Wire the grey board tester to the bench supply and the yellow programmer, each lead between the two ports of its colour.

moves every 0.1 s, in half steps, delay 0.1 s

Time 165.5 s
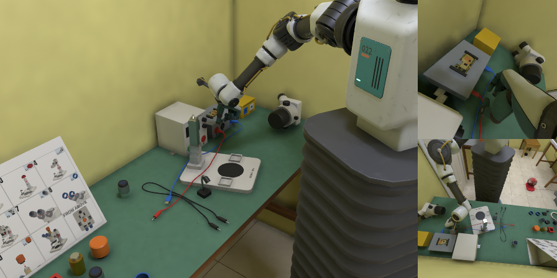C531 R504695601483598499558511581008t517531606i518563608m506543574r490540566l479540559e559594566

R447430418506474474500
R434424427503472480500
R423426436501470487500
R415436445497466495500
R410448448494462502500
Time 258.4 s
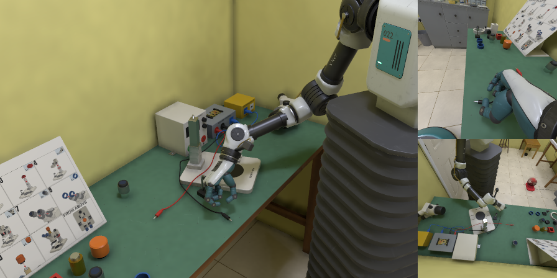C531 R502704485520588457409500458009t518530607i518564608m507544574r490541566l478539559e584644545

hold
R502508499
R503518498
R505534497
R505544497501500502500
R505544497
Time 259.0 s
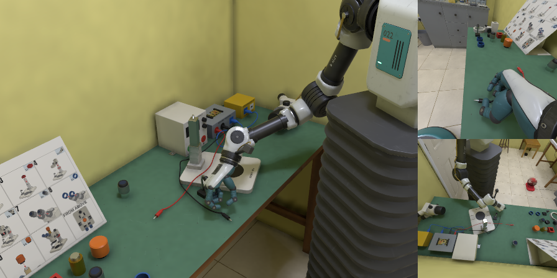C531 R502708485520588457409500458009t518530607i518564608m507544574r490541566l478539559e584645543

R505536497
R502526496
R500516497
R500506500
R502502499
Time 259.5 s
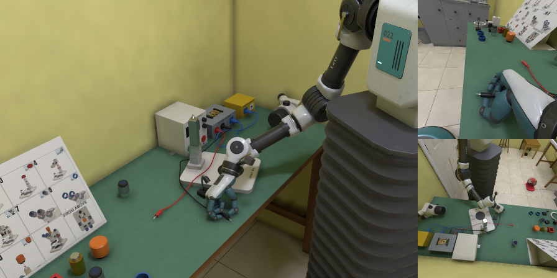C531 R502717484519588457409500458009t518530607i518564608m507544574r490540566l478539559e583646539

Rt499500500
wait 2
Rt499505500i500495500
hold
R502502499i500495500
Ri500495500
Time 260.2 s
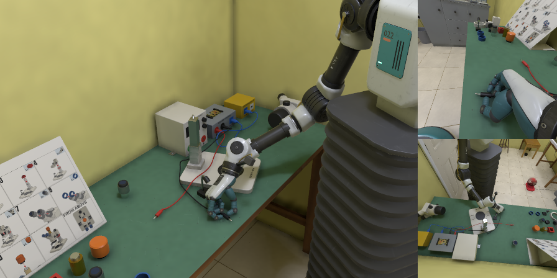C531 R502717484519588457409499458003t518533606i518560608m507543574r490540566l478539559e583646539

Ri500495500
Rt499499499i500498499
Rt500505497i501494497m500500498r500500498l501500499
Rt501509496i502491495m500500497r500500497l501500497
Rt501511496i502490495m500500497r500500497
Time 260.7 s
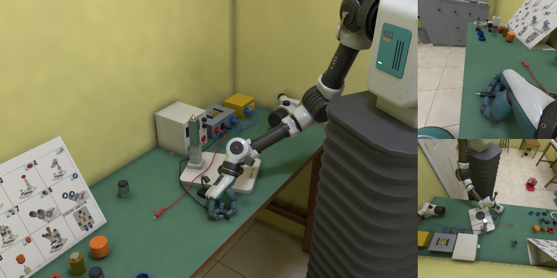C531 R502717484519588457409499458001t518534606i519556607m507544573r490541565l479539559e583646538

Rm500500497r500500497l501500497
R502496499t500510495m500500497r500500497
R503488498m500500497l500500498
R503472498t500509496i501492496m500500497r500500497l500500498
R502454499t500505498i501495498m500500497l500500498
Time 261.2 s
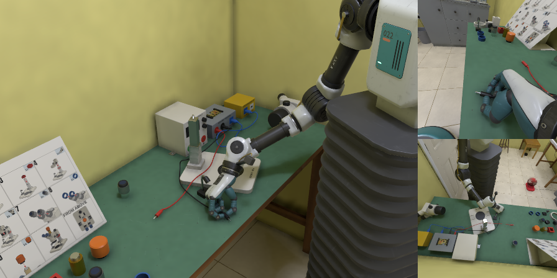C531 R503715484519588458409500458000t518535606i519556607m507544567r490540560l479539554e584646540

R500448500t500504498m500500497r500501497l500501498
R502460499m500500497l500501498
R500474497m500501498r500501498
Ri500496498r500501499l500501499
hold
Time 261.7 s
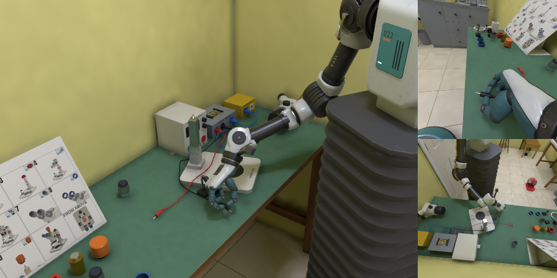C531 R503707485519588458409500458001t518534607i519556608m507544564r490541557l478541552e584645544

hold
R493486500500498500500t500506497i501494497r499501500
R481472501500494500500t501511495i502490495m500500501l500500501
R463448504501488502500t501514492i503487492
R451430507503482500500t501515492m500500499l500501500
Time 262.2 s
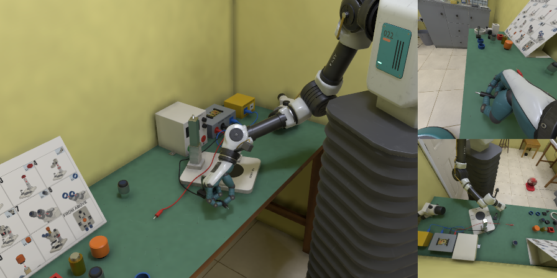C531 R500704485521588458410500456001t518534607i519555608m507545564r490542557l478541552e583644545

R436414513504476499500i503487492r500501499
R431410520504474499500
R426410530504472499500
R426416540502470499500
R426422552502468499500
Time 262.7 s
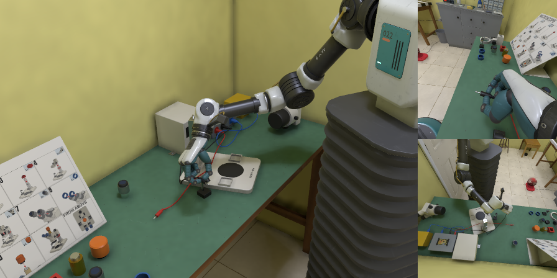C531 R484683490529590466422501437000t518535607i519556608m507545563r490543556l478542551e564637546

R432428563503468500500
R440432571505468504500t501516491i503485491l501500499
R449438577506466505500t502519488i504483488
R463446575510464508500t502519489m500501500r500500499
R478458567515464511500t501514492i503486491m500501499
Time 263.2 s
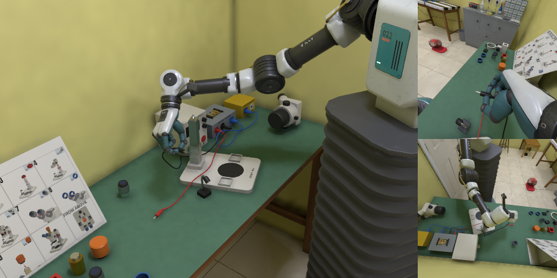C531 R468667508535591478443502418000t519535607i519556608m507545563r490543556l478542551e541622544

R490468559519466513500
R496474554522466514500
R498476550522468514500
R499478547522468514500m500500501
R499480547522468514500
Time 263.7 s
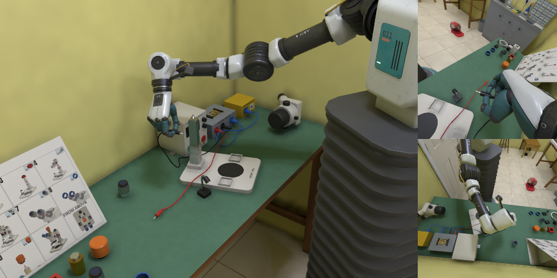C531 R464661524527596503469512406000t519535607i519556608m507546562r490543556l478542550e533611545

R499480547522468514500
R500482549521468512500
R500482549521468512500
R500480549522468514500
R499480547522468514500
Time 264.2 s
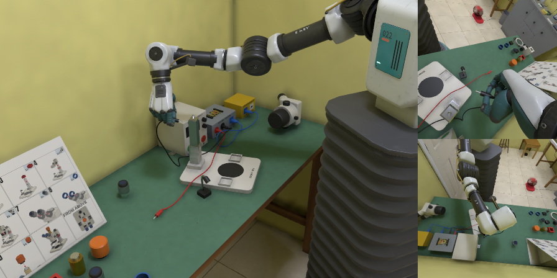C531 R462657539509595529496529404000t519535607i519556608m507546563r490543556l478542550e532607548

R499482547522468511500
R500482549522468511500
R500482552522468514500
R501484550521466512500
R507486551520466508500
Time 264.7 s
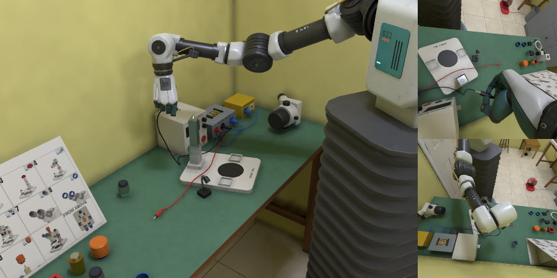C531 R461653552488588546518547414000t519535607i519556608m507546563r490543556l478542550e535607553

R511488551519464506500
R520492552517464503500
R526496550514462500500
R532502549511462495500
R538508547509462491500
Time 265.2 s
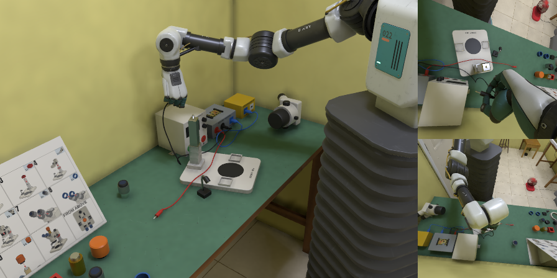C531 R463652564472581551540558429000t519535607i519556608m507546563r490543556l478542550e539607559

R544514545509464489500
R548518540510464486500
R549522531507464485500
R547526525506464484500
R545528519504464485500
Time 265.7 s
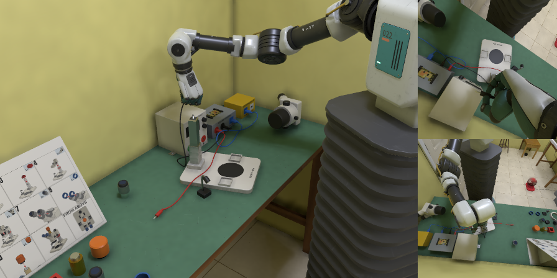C531 R474657575465582546566556450000t519535607i519556608m507546563r490543556l478542550e547607568

R544532513504462485500
R540536508504462488500
R534538503502462489500
R530542498503460490500
R527546496503460493500t500515491i503485489
